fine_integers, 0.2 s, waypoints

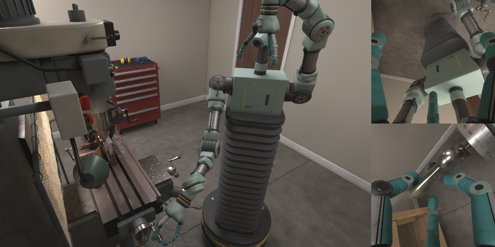R 757 -351 922, 72 -42 -55, -47 28 -84, 43, tips 0 -34 149, 23 13 147, -24 14 147. L 312 -39 1545, 0 0 -100, 0 -100 0, 142, tips 0 82 147, 71 -41 147, -71 -41 147. Camera 1252 -133 1750, -85 -19 -50, -22 97 0
75655,-35082,92246,-11966,20961,-11271,4269,0,-3386,14939,2319,1332,14732,-2382,1360,14717,31193,-3858,154543,-31405,-19,21,14210,0,8201,14657,7109,-4103,14653,-7110,-4103,14653

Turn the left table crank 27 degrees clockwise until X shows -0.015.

74793,-34126,91047,-11832,20504,-11673,2958,0,-2660,14681,2258,1299,14714,-2321,1369,14699,31211,-3860,154534,-31418,-21,8,14210,0,8201,14657,7109,-4103,14653,-7110,-4103,14653
